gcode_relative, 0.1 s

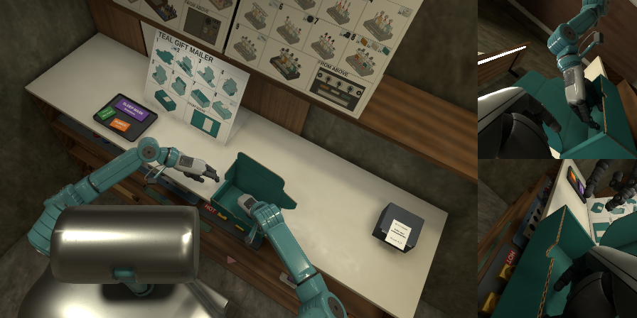R 484 -6 817, 24 -8 -97, 35 94 1, 21, tips 16 24 123, 15 77 125, 6 43 74. L 466 151 912, 28 -38 -88, -28 85 -45, 27, tips 15 -18 124, 15 -76 125, 6 -44 74. Base. Camera 17 -193 1945, 47 25 -85, 53 -84 5

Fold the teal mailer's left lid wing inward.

T1 G91 G1 X0.0 Y0.0 Z0.0 A0.0 B0.0 C0.0 S16.5
T1 M100 (thumb) 0.0 -1.6 0.3
T2 G91 G1 X0.5 Y0.3 Z-0.2 A0.0 B0.0 C0.0 S27.4
